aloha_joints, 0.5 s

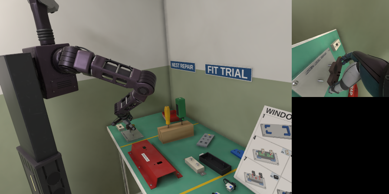R joints 60 46 -122 117 -19 -46 55, 380 -93 63, 44 -17 -88, 40 91 3, 72, tips 11 -2 104, 21 85 105, 5 81 106, -8 34 49, -18 34 44. Torso joints 798. Base. Camera -312 -929 549, 68 67 -28, 67 -73 -11
[1.048, 0.799, -2.129, 2.036, -0.323, -0.805, 0.961, 0.90, 0.011, -0.002, 0.104, 0.021, 0.085, 0.105, 0.005, 0.081, 0.106, -0.008, 0.034, 0.049, -0.018, 0.034, 0.044, 0.798, 0.000, 0.000, 0.000]

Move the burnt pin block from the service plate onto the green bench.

[1.148, 0.847, -2.103, 1.829, -0.259, -0.510, 0.965, 0.72, 0.014, 0.018, 0.105, 0.019, 0.070, 0.107, 0.006, 0.078, 0.106, -0.008, 0.035, 0.047, -0.018, 0.035, 0.044, 0.799, 0.000, 0.000, 0.000]
